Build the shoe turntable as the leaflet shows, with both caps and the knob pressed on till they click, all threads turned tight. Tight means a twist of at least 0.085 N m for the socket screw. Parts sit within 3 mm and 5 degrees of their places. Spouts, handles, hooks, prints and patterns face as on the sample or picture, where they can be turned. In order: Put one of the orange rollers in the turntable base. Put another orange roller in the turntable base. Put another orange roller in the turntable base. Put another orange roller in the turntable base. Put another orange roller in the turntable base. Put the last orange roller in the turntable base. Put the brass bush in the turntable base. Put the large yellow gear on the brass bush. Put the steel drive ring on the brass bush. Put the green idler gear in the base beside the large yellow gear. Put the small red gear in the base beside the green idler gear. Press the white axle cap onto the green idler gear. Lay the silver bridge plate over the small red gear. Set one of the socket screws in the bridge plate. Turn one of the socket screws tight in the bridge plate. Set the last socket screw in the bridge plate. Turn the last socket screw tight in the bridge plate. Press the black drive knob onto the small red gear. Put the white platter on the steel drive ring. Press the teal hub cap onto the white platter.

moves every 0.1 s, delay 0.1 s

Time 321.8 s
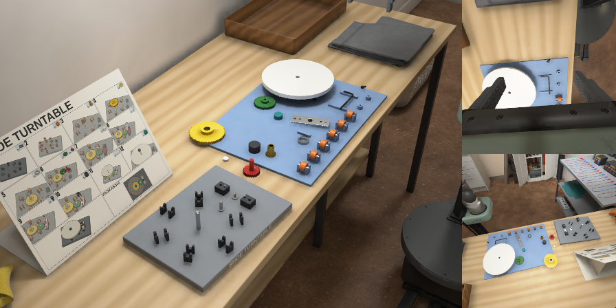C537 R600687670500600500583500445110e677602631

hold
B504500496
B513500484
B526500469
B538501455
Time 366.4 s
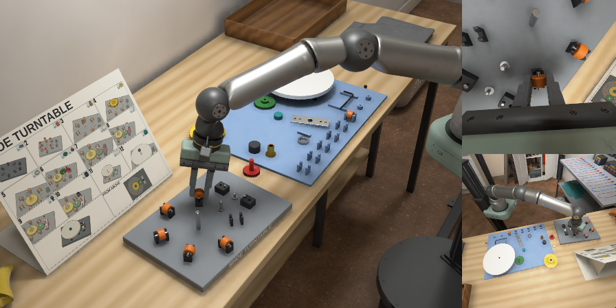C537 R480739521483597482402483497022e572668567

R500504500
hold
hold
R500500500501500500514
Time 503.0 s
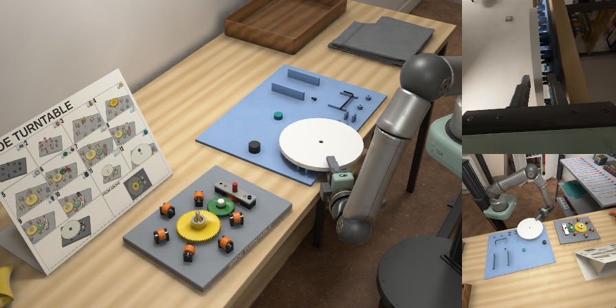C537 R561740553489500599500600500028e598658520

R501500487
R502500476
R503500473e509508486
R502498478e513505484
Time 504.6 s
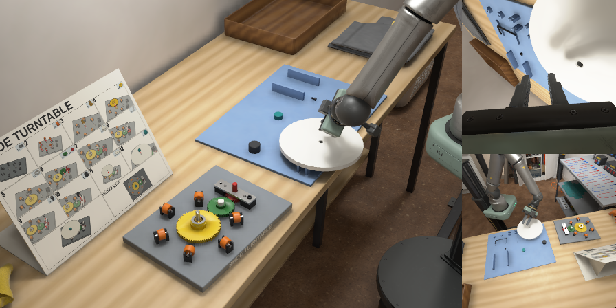C537 R562724585491564576454565440028e619615553

R502504550476512511500
R501505549476513509500
R500506548477514507500
R500507549478515507500
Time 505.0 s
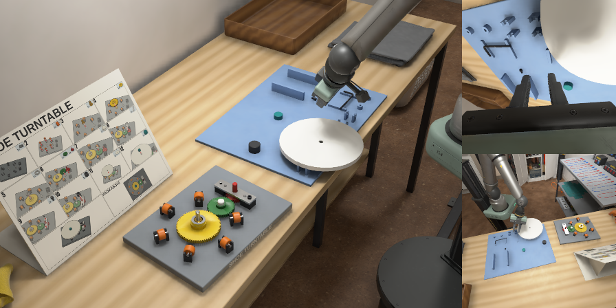C537 R562726607492586550434533432028e626608571

R501511549479514505500
R501514548480513504500
R501521543482512503500
R501526535485511502500e482514544
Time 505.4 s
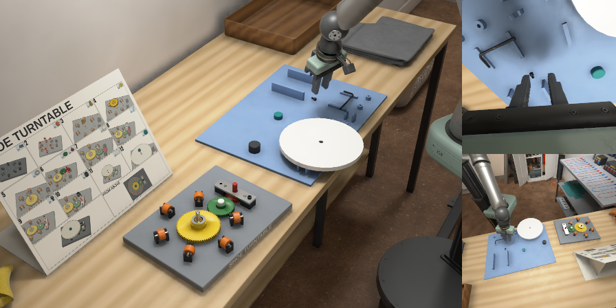C537 R562731628494597522419508442028e624609587

R501526522490507500500
R501522510494504500500
R500513502
hold
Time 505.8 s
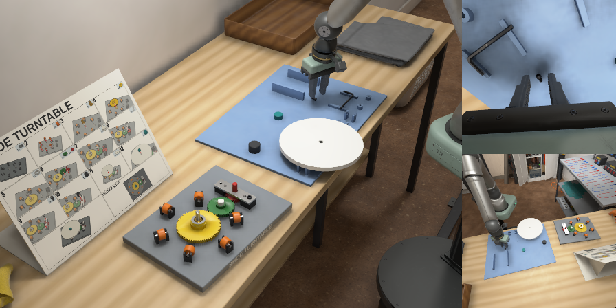C537 R562742637495599509414500450028e617614601

hold
hold
R500497500500494500494
R500495500500488500500
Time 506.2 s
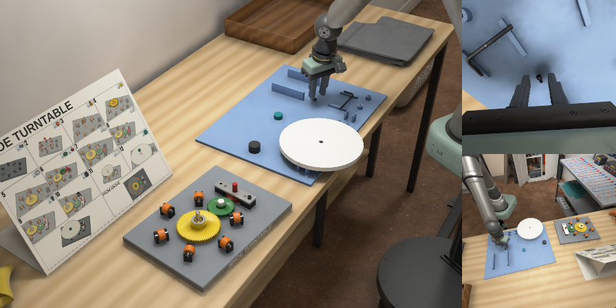C537 R562742637495599509414500449028e616615602

R501496501500484500500
R501498501500482500500
R501502501500485500500
R501505500500490500500
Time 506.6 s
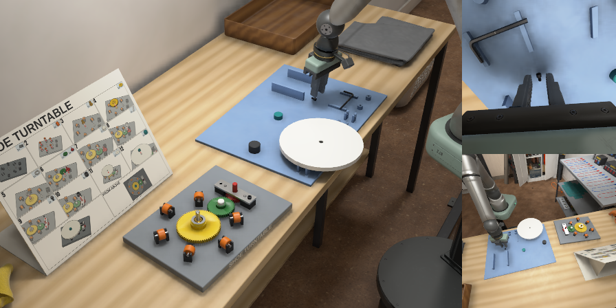C537 R562741637493599508429500429022e619614604

R501504500500495500500
hold
R500500500
hold
R500501500
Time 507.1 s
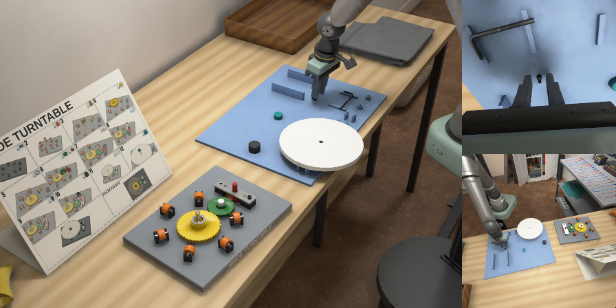C537 R563742637492599507434500425022e619614606

R499506500
R499512501
R499512501
R500509500
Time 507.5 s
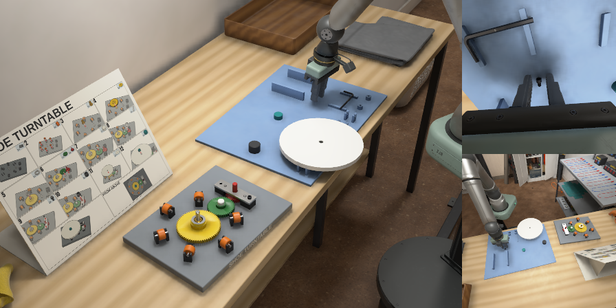C537 R562745637492599507434500425022e617616606

R500505500
R500502500
hold
hold
R500500500500500500478
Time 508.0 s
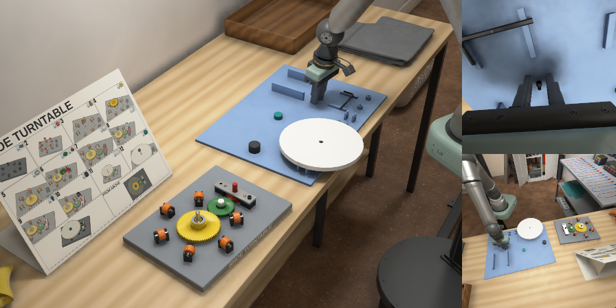C537 R562747637492599507434500425022e615617607

hold
hold
hold
R500498500
R499488498498501501500
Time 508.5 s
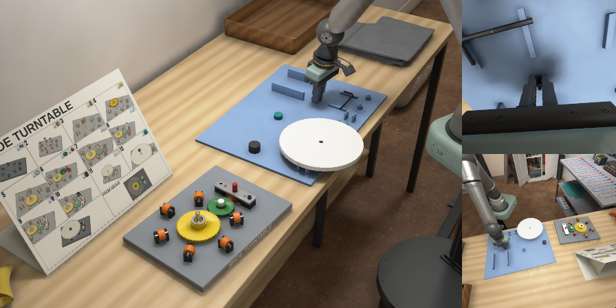C537 R562747637492599507434500425008e616617607

R495478493495503501500
R487474480490506502500
R477476467486509503500
R471482458483512504500
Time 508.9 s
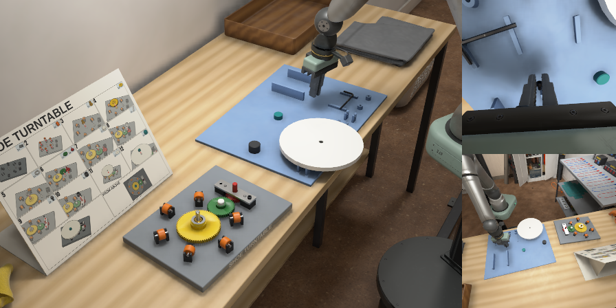C537 R558738631490599497429491430008e620614607

R468488454481513503500
R467493453480513502500
R466496452478514502500
R466497451477514501500e486514517
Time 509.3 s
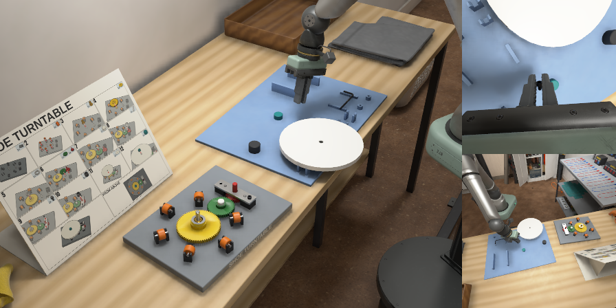C537 R545733610484595472418471451008e619615607

R466498451476514500500
R466498452475514499500
R467498452474513498500
R467497452474512496500
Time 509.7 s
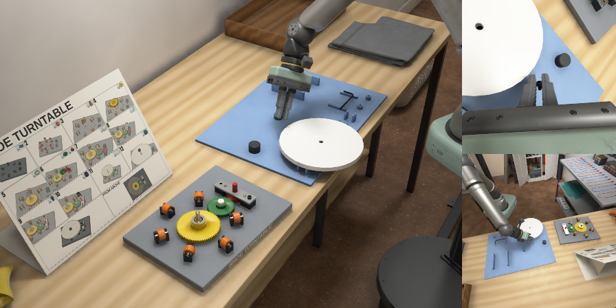C537 R530732589477580444410461482008e611622614

R467497452474511495500
R467497453474510495500
R467496453474509494500
R467496453475508493500
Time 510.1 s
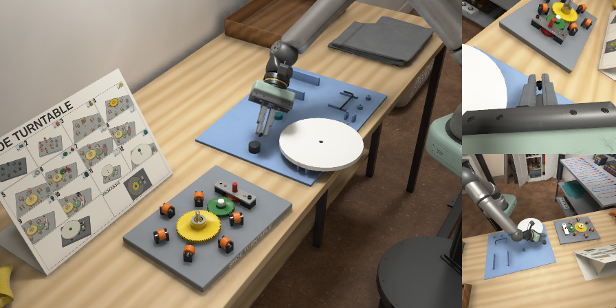C537 R516730568472555422406468511008e601634620

R467497454476507493500
R468498455477506493500e472544504
R468500455478504493500e472546499
R469504457481503494500e472546492
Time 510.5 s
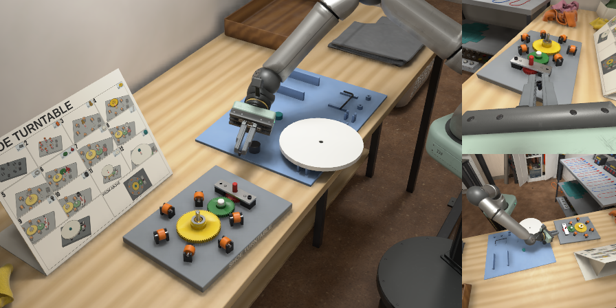C537 R503728547469529409405486528008e589651622

R473509461484502494500
R482513473489501496500
R490516486494501498500
R496511494497501499500
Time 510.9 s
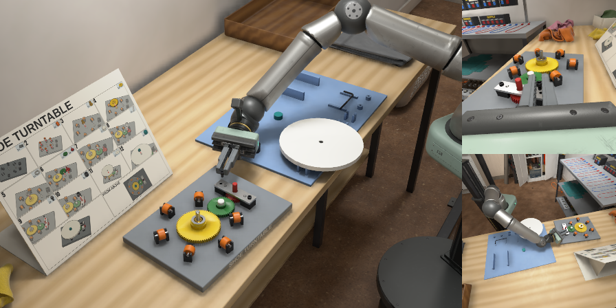C537 R493731533469512406405499531008e578669617

hold
hold
hold
R500504500
R499506499
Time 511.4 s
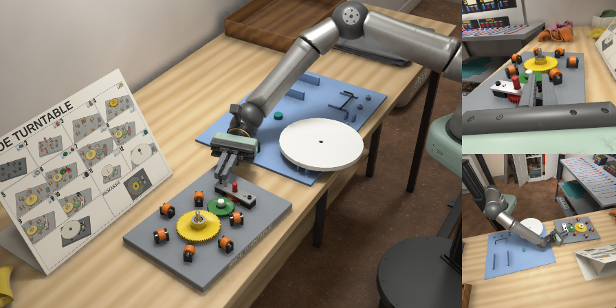C537 R492733532468510406405501532008e577673617

R499506499
R500504500
hold
R500502500
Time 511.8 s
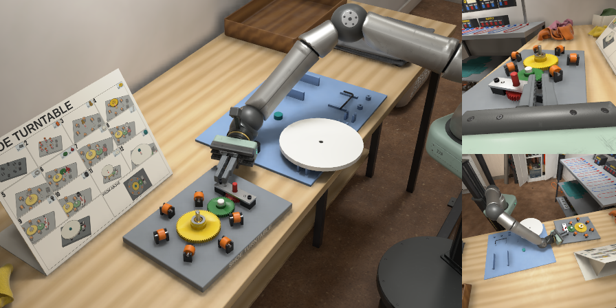C537 R492735532468510406405501532008e576674617

hold
hold
R500502500500500500510
R500502500500500500509
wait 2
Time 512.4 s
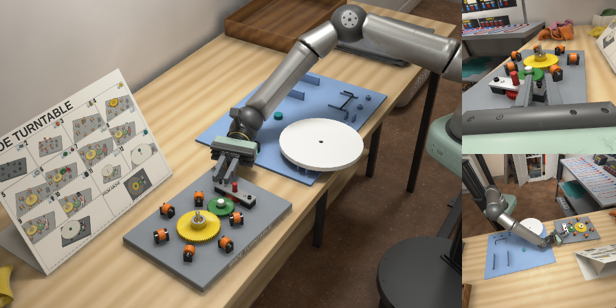C537 R492736532468510406405501532017e576675617

R500495500501500501500
R500488500503500503500
R500487500508499509500
R500493500515496516500
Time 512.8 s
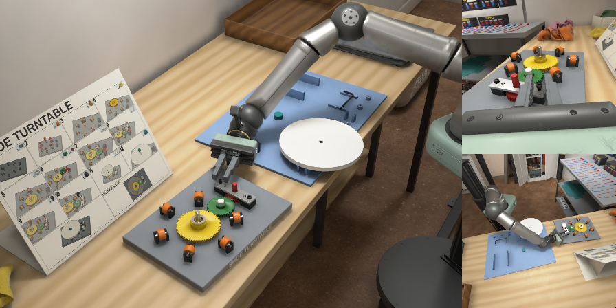C537 R492734532468511406405498532017e577672617

R500498500519495520500
R500499501520494522500
R501500501520492522500
R500501500520491521500
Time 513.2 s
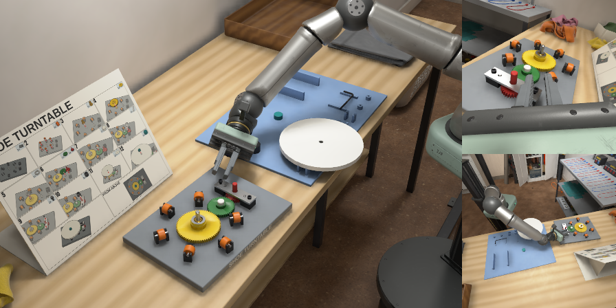C537 R492732532469526408409464520017e578664614

R500500500520490521500
R500500501520489521500
R500500501520488520500
R500500501520487519500
